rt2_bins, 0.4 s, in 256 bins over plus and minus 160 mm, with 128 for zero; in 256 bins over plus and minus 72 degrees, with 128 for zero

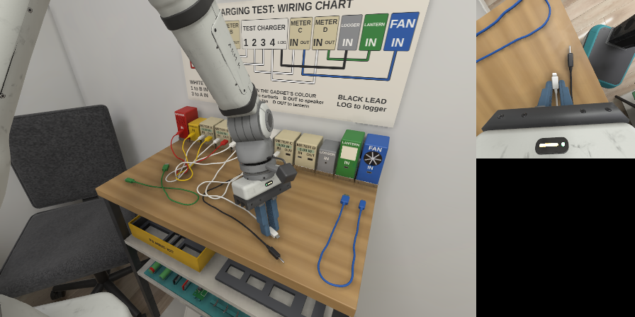R 248 -385 14, -24 -10 -97, -40 92 0, 14. Base. Camera -108 -260 398, 85 -16 -50, -21 -98 -5

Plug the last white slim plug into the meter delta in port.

0 128 128 131 128 128 128 255 128 128 128
